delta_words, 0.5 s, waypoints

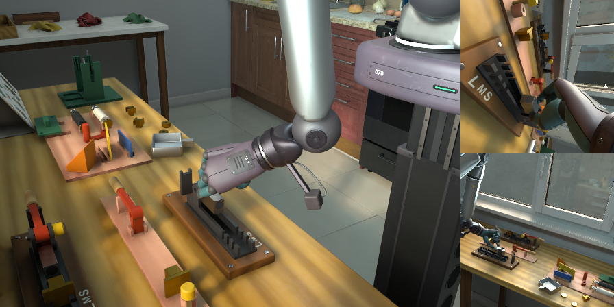R -36 413 697, -38 69 62, -86 -2 -51, 7, tips 15 31 124, 15 61 125, 7 45 63, -10 42 56, -22 42 51. Camera 1331, 0 43 90, 100 0 0

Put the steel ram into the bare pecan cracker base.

R right 1 down 24 tipaway 0 close 7t500520493i503480492m500500500r500501500l500500500
